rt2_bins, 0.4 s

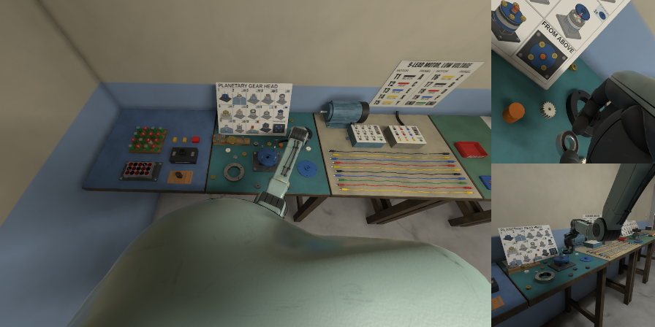R 576 -487 951, -7 -21 -98, 85 -52 5, 13, tips 23 33 129, 24 77 131, 8 53 78, -13 50 70. Base. Camera 94 -23 1772, 48 -17 -86, -33 -94 0

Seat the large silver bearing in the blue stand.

0 121 189 167 129 128 126 255 128 129 128 128 128 128 128 128 127 128 129 126 128 128 128
